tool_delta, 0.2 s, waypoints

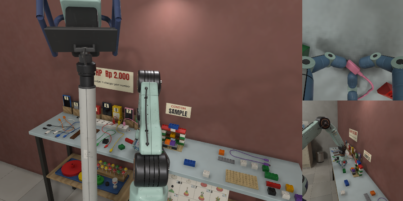R -27 825 1134, 0 100 1, -82 0 57, 25, tips 0 -20 133, 18 10 132, -18 10 133. Base. Camera 829, 1 39 92, 100 -4 0

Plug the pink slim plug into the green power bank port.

R500500503500500500499t500500500i500500500m501500500
